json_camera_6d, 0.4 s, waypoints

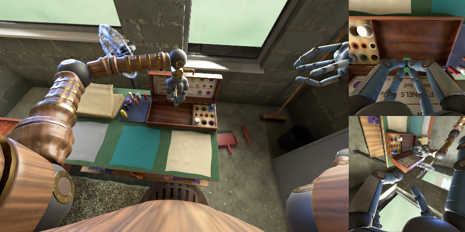R 538 -191 576, -79 11 60, -28 -94 -20, 40, tips 0 -30 179, 146 0 157, 0 30 179, -146 0 157. L 13 -104 842, -1 54 84, -77 54 -35, 13, tips 0 16 179, 17 0 179, 0 -16 180, -16 0 179. Camera 1630, 0 -53 -85
{"right": {"position": [0.538, -0.191, 0.576], "rotation": [-0.537, 0.329, -0.776, -0.283, -0.938, -0.201], "gripper": 0.040, "thumb": [0.000, -0.030, 0.179], "index": [0.146, 0.000, 0.157], "middle": [0.000, 0.030, 0.179], "ring": [-0.146, 0.000, 0.157]}, "left": {"position": [0.013, -0.104, 0.842], "rotation": [0.640, 0.650, -0.409, -0.768, 0.538, -0.348], "gripper": 0.013, "thumb": [0.000, 0.016, 0.179], "index": [0.017, 0.000, 0.179], "middle": [0.000, -0.016, 0.180], "ring": [-0.016, 0.000, 0.179]}}

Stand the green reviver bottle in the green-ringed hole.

{"right": {"position": [0.538, -0.191, 0.576], "rotation": [-0.537, 0.329, -0.777, -0.283, -0.938, -0.202], "gripper": 0.040, "thumb": [0.000, -0.030, 0.179], "index": [0.146, 0.000, 0.158], "middle": [0.000, 0.030, 0.179], "ring": [-0.146, 0.000, 0.158]}, "left": {"position": [0.093, -0.105, 0.842], "rotation": [0.640, 0.651, -0.409, -0.769, 0.540, -0.342], "gripper": 0.000, "thumb": [-0.001, 0.007, 0.174], "index": [0.005, 0.000, 0.173], "middle": [0.000, -0.002, 0.172], "ring": [-0.007, -0.001, 0.173]}}
